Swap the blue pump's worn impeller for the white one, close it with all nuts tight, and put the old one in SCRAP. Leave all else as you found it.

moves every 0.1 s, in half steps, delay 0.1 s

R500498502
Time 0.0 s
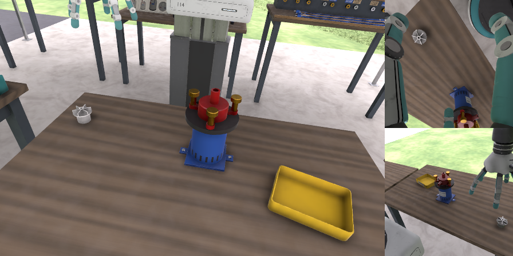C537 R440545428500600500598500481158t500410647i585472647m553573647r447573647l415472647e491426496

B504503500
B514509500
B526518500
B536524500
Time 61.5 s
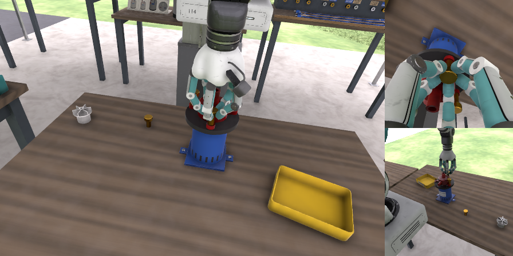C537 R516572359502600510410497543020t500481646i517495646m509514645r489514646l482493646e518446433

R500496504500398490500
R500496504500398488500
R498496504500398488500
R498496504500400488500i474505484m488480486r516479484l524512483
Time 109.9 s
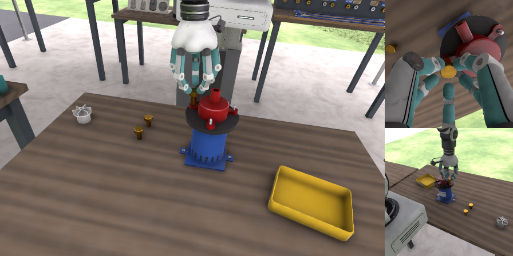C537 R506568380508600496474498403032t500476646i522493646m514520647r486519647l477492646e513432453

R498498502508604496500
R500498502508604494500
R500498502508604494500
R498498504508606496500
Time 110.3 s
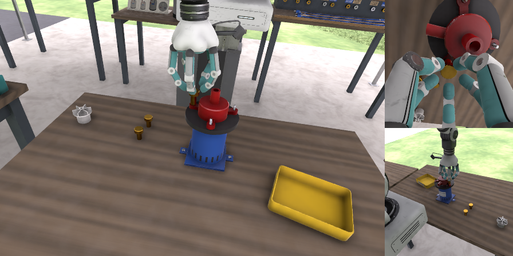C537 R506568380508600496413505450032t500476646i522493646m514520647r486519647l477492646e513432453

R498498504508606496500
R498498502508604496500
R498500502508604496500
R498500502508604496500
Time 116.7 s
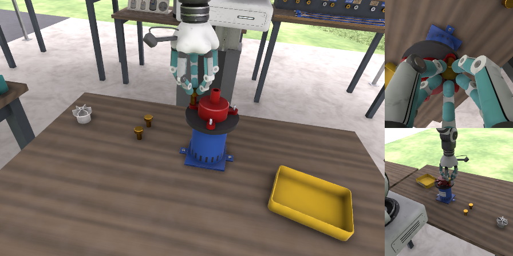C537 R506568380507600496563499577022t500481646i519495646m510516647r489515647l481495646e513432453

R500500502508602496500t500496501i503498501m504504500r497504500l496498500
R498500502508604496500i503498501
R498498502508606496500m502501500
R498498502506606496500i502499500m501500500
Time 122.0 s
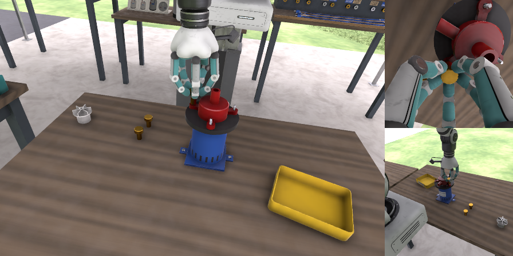C537 R506571380506600497463499407020t500482646i518495646m511515647r489515646l484495645e513433450

R500496502492396502500
R500496502492398502500
R500496502492398502500
R500496502492398502500
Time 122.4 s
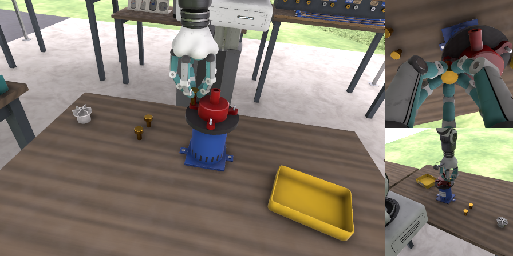C537 R506571380506600497539495408020t500483646i518495646m511515647r489515646l484495645e513433450

R500496502492398502500
R500496502492396502500t500517490m482476480r518479482
R500496502492396502500
R500496504492398502500
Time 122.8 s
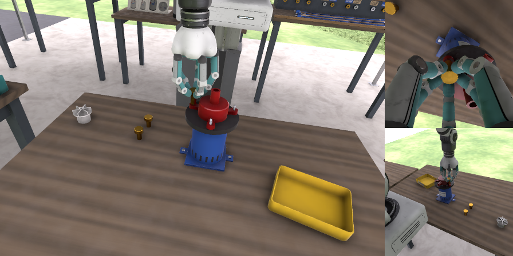C537 R506571380506600497592493462020t500483646i518495646m511515647r489515647l483495645e513433450

R500496504492398502500
R500496504492398502500
R500496504492398502500
R500496504492398502500m482477480r520480482
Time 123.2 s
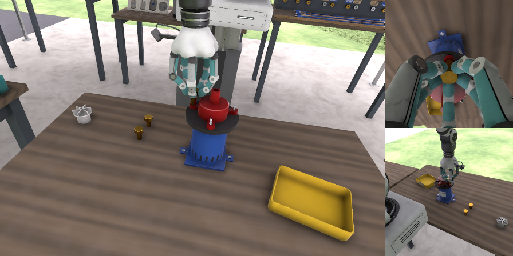C537 R506571380506600496593496538020t500482646i517495646m511515647r489515647l483495646e513433451

R500496504492396502500
R500496504494416502500
R500496504498458500500
hold
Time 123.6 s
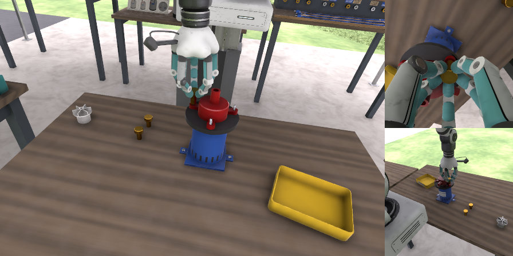C537 R506571380506600496550501587020t500482646i517495646m511515647r489514647l483494646e513433451

hold
R498494504t500515492i478504487m485482486r516484487l519507488
R498490504t500506498i491501496m494493496r507494496l507503497
R500480504500512500500t500499500i501500500m501500500r500500499l500499500
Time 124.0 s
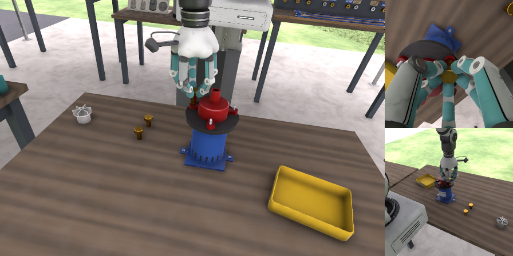C537 R506571380506600496549500587021t500482646i517495646m511515647r488515647l483494646e513433451

R500472504502528500500r500500499
R498474502504558498500t500500499m500501499r499500499l500500499
R498490502506586496500t500498500i501500500m501502500r498503501l497500500
R498500500506600496500t500496500i504498500m503505500r497505501l495499500
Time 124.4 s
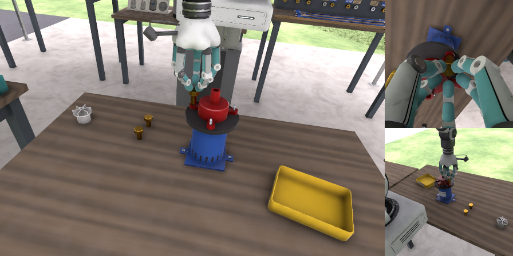C537 R506567380506600496574498568022t500481646i518495646m512515647r488515646l483494646e514432453

R498502502506602498500t500496500
R498500502506602498500
R500498504506602496500
R500498502506602496500l499500501
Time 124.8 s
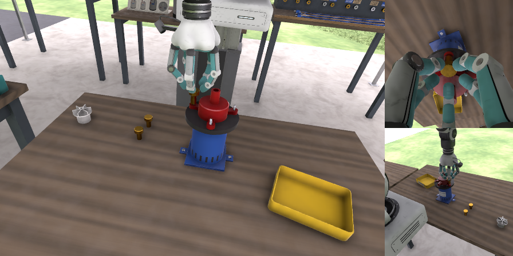C537 R506567380505600497600495497032t500476646i522493646m514520647r486519647l478493646e514432453

R498498502506602496500
R498498502506602498500
R498498502506602498500
R498498502506602496500
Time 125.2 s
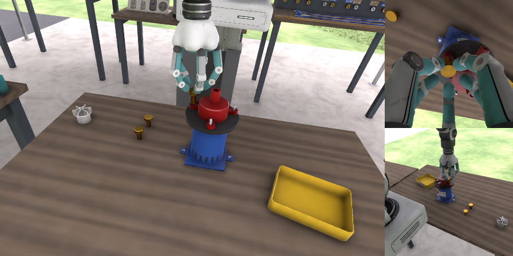C537 R506567380505600497569494428032t500476646i522493646m515520647r486520647l477493647e514432453

R498498502506602496500
R498498502506604496500
R498498502506606496500
R498498504506608498500
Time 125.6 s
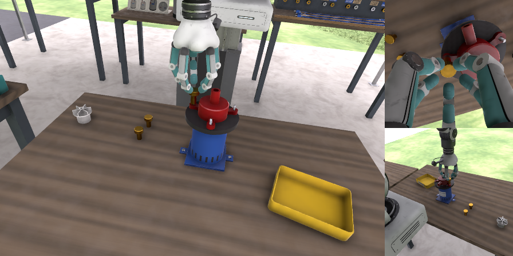C537 R506567380506600497498497400032t500476646i522493646m515520647r486520647l477493647e513432453

R498498502506608498500
R500498502506606496500
R498500502506602496500
R498508502504576498500
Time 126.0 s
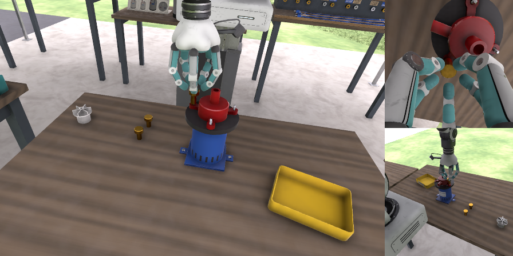C537 R506567380506600497427503432032t500476646i522493646m515520647r486520647l477493647e513432453

R498516502502544498500
R500516504500520500500
R498512504500506500500
hold
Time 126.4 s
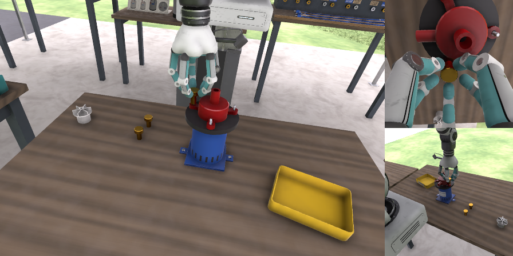C537 R506571380506600497410504457032t500476646i522493646m515520647r486520647l477493647e513433451

hold
hold
Rt500503501i498501501m498497500r503497500l504501500
R500498502500498500500t500504501i496501501m497496500r504495500l506502500
R500498502500496500500t500505500i496501500m497495499
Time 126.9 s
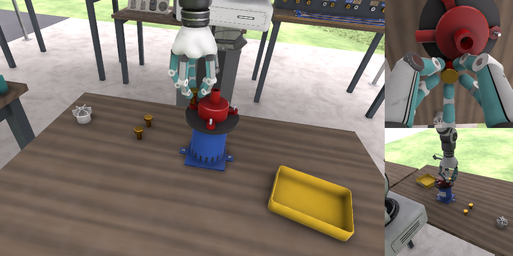C537 R506571380506600497410504457030t500478647i522493647m514519647r487518647l479493647e513433450

R498498502498494500500t500506499i494502499m496495499r504495499l506502499
R498498502498486500500t500506499i494502499m499499499r501499499l501500499
R498498502498474500500t500507496i490503495m494492495r507491494l511504494
R498498502496442502500t500514492i480506488m488483488r513482487l520507488
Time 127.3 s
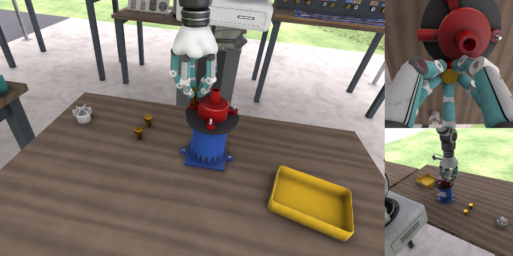C537 R506571380506600497416504446023t500482647i518495647m512517647r488516647l482494647e513433450

R498498502494412502500m488482488r514482487l521507488
R498496502494398502500t500514492i480505487r514482487l520507487
R498494502494396504500t500515491i478506486m487481486r516481485l522509486
R500494502494394504500t500517490i475506483m485479484r518479483l524510484
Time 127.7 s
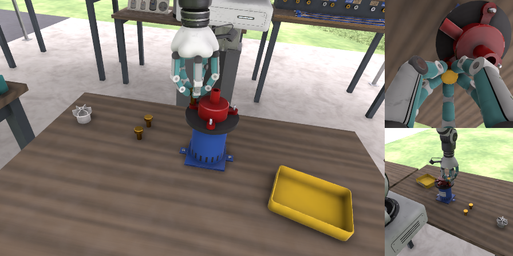C537 R506571380506600497472499404021t500483646i518495647m511516646r488515647l484494646e513433450

R500494500492394502500t500518489i474507482m485478483r518478482l525510483
R500492500492396502500i474506483
R500492500492396502500
R500492500492394502500
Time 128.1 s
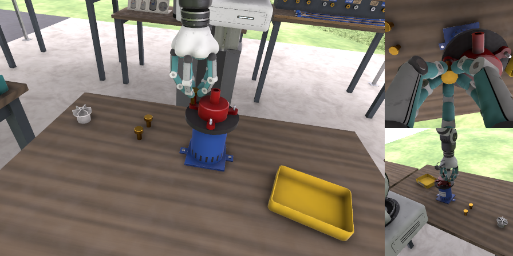C537 R506571380506600498549495413021t500483646i517495646m511516646r488515647l484494646e513433450

R500492502492394502500t500517490r519478481
R500492502492396502500
R502492502492396502500
R502492502492394502500
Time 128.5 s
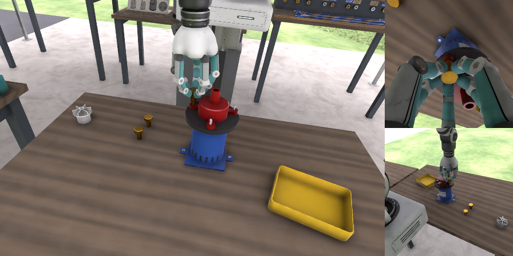C537 R506571380506600497593494464021t500483646i517496646m511516646r488515647l483494646e513433450

R502492502492394502500
R502492502492396502500i475505484r520479481l525511482
R502492504492396502500
R500492504494394502500
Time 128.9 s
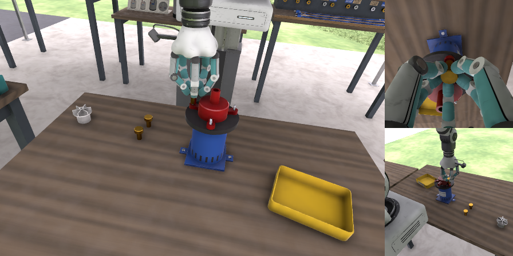C537 R506571380505600497586497550021t500483646i517495646m511516646r489515647l484495646e513433451

R500494502494402502500
R502498502496440500500
R502498502498478498500
hold
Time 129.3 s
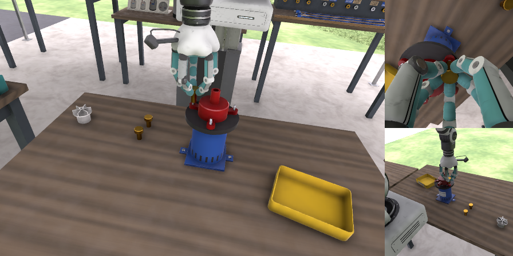C537 R506570380505600497553500585021t500483646i517494646m513515646r491516647l483497646e513433451

Ri475508483m482480483r517477481l525507483
hold
R500492504i476509483m480481483r516476481l525505483
R500486504
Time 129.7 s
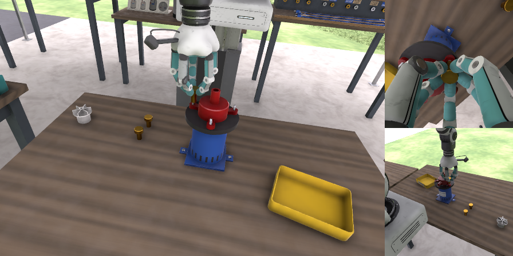C537 R506570380505600497553500585021t500483646i517493646m513514646r491516647l483496646e513433451

R500482502
R500476502
R498466502t500512494i482507490m485487489r513482487l519504489
R494456502t500511494i483507490r512483487
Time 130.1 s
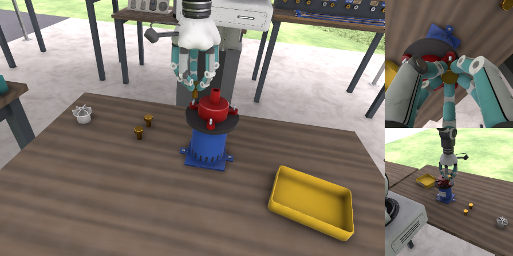C537 R506565380506600497553500585021t500483646i517494646m512515646r490515647l483495646e514431455

R480446499t500513493i481507488m484485488r514482486l520505488
R462442495500502500500t500515491i478507486m484483486r516480484l522507486
R432458489502510500500t500517490i476507484m483480484r518479482l524508484
R405480484502522500500i475507483m483479483r519478481l525509483
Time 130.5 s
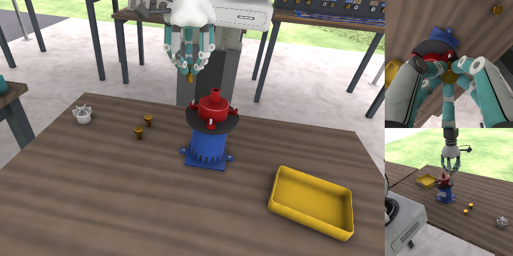C537 R500555379506600496555500584021t500483646i518495646m511516646r489515647l484494646e513429459

R391498480504536502500
R389508480504544502500
R393528480504548502500
R405552484502550504500
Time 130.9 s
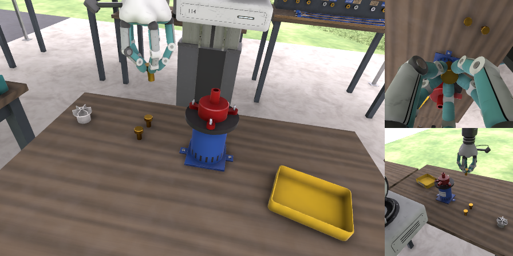C537 R474557374505600498579497562021t500483646i518495646m511516646r489515647l484494646e502434452

R432580489502550504500
R460600494502550504500
R482612499502550504500
R496614502502548504500
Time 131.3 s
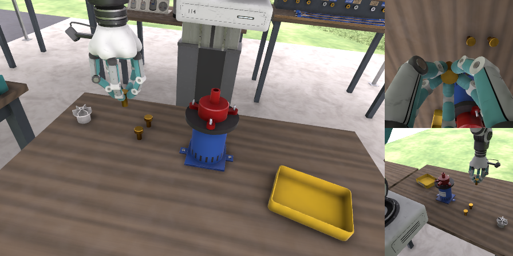C537 R463578372502600500596498528021t500483646i518495646m511516646r489515647l484494646e494445440

R502606502500540504500i474506483r519479481l524510483
R502596502500528504500
R502582502500514502500
R502568502
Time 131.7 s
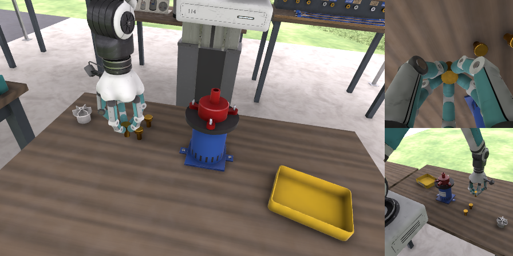C537 R464599372500600501600500506021t500483646i518495646m511516646r489515647l484495646e490458430

R500550502
R500538504
R500524502
R500514502
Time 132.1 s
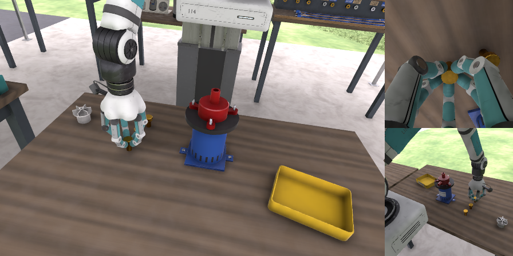C537 R464608372500600501600500506021t500483646i518495646m511516646r489515647l484495646e489463427

R500508502
R500506502
hold
hold
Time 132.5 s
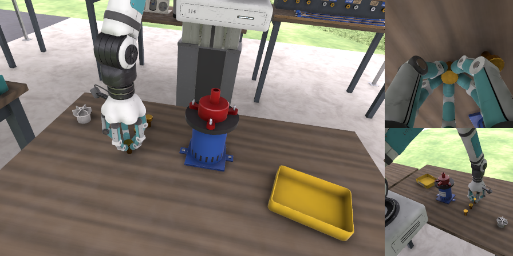C537 R464610372500600500600500506021t500483646i518495646m511516646r489515647l484495646e488465426

Rt500513493i480505488m486484488r515484487l519507488
Rt500504498i493502497m495494497r506494497l507503497
Rt500499500i501500500m500500501r500501500l499500500
Rm500501500
Rm500500499r500500499
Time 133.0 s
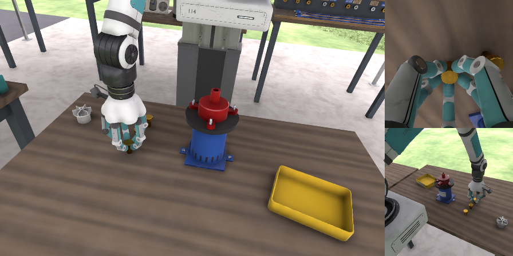C537 R464610372500600500600500506025t500481647i519495647m513517647r488517647l482494647e488465426

Rt500499499i500500499m500500499r500500499l500500499
Rt500497499i502499499m501502499r499502499l498499499
Rt500492500i507497500m504506500r496506500l492497500
Rt500490500i511496500m507509499r494509499l488496499
Rt500489501i511496501m507510500r493509500l488496500
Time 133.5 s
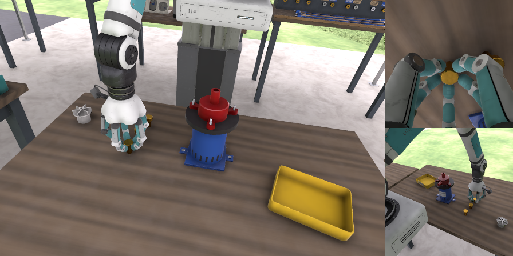C537 R464610372500600500600500506030t500478646i522494646m514519646r487518647l480493646e488465426

Rt500489500i511496500m507509500r494509500l489496500
Rt500489501i510496501m506509501r494509501l490497501
Rt500489500i511496500m507509500r493509500l489496500
Rt500489500i511496500m507510500r493509500l489496500
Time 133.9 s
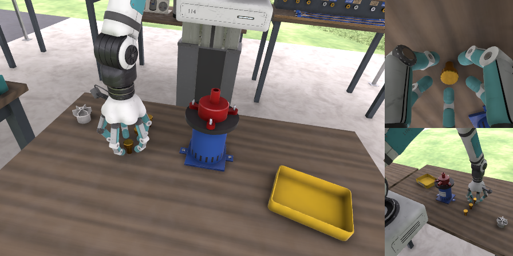C537 R464610372500600500600500506060t500462647i536488647m523531646r478530647l465488646e488465426

Rt500490500i510497500m506509500r493509500l489497500
Rm504505500
hold
hold
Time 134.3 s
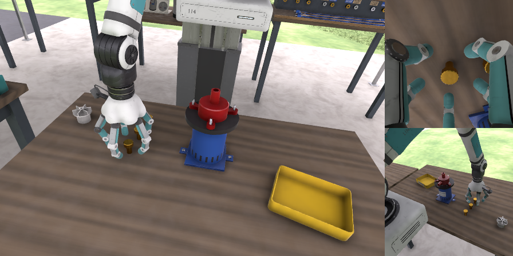C537 R464610372500600500600500506082t500451647i546485647m529540646r471539647l454485646e488465426

hold
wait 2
R500492502
R500486502
R500480502
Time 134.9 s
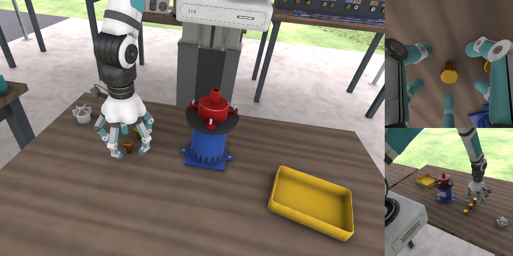C537 R464609372500600500600500506084t500450647i547485647m530540646r470541647l452485646e489464427

R500474502
R498462502
R498452502
R500438502
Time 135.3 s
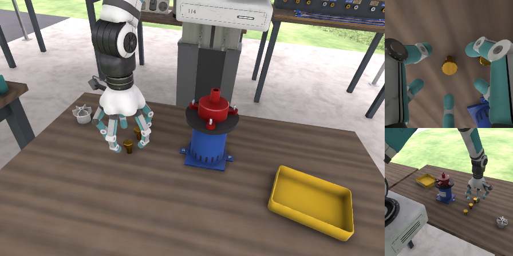C537 R464603372500600500600500506084t500450647i547485647m530540646r470541647l452485646e489460428

R500424502500502500500
R500408502500510500500
R500396502500518500500
R506388502500528500500
